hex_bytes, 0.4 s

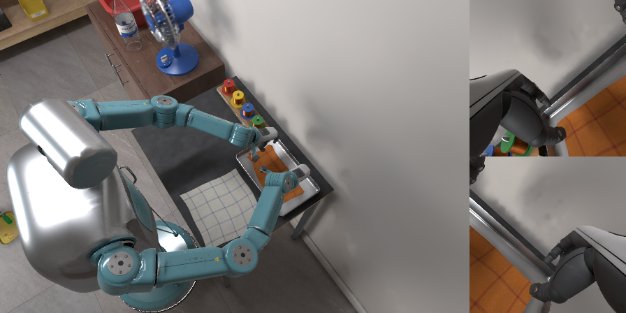R 221 1162 499, 10 99 8, 81 -13 57, 25, tips 15 19 124, 15 74 125, 7 44 74. L 119 1165 652, 11 99 7, -81 13 -57, 25, tips 15 -19 124, 15 -75 126, 6 -43 74. Base. Camera 1250, -1 89 46, 100 2 0

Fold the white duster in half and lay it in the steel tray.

81836E75979E7ED86CBD18008008008008008008008008007F0C46762857811869BD58008008007FA80E7FE800800800800800800
